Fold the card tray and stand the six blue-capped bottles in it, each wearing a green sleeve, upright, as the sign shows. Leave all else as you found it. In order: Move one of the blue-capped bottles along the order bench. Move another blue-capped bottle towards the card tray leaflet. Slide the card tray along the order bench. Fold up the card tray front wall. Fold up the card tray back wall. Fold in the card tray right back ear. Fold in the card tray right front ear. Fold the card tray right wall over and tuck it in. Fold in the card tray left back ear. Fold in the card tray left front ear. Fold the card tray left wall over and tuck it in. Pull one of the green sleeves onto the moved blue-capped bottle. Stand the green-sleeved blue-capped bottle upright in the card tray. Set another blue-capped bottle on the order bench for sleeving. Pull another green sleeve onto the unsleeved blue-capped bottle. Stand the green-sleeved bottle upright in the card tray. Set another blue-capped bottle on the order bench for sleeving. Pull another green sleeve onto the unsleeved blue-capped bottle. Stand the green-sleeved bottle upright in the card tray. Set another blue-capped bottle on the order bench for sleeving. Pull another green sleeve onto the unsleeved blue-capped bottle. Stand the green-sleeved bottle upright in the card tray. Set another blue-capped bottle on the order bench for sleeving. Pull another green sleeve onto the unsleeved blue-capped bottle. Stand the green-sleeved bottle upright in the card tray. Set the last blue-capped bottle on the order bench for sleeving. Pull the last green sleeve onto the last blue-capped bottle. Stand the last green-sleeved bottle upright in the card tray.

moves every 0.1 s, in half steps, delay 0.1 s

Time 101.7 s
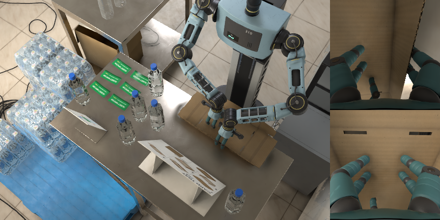C562 R540960475500600500561500580056t519464631i519537631m481537631r481463631e498890537 L549955444493599491438489422076t519546632i519454631m481454631r481546631e625875450

L516516518496500504500e514500500
Rt500498500r500504500 L514516516496500504500
L510518512
Ri500500501m500501500 L504518506
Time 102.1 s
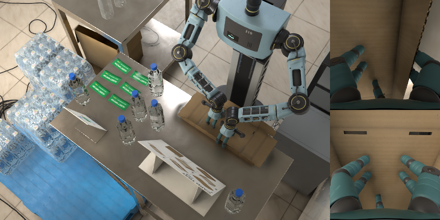C562 R540960475500600500561500580056t519464631i519537631m481537631r481463631e498890537 L551958446491599489439486422075t519546631i519454631m481454631r481546631e627875450

Rr500505500 L502518502
Ri500499500 L500516502t500500501
L500520502r500499501
Rm500501501r500506500 L500522502
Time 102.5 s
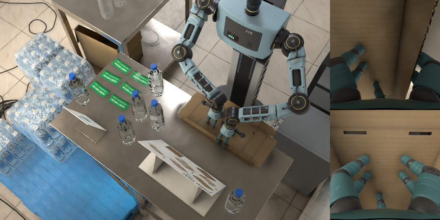C562 R540960475500600500561500580056t519464631i519536631m481536631r481462631e498890537 L551959447491599490439487422076t519546631i519455631m481454631r481546631e627875450

hold
Ri500500501 Lt500499500
Rr500507500 L500520500496498502500i500498501r500498500
Lm500498501
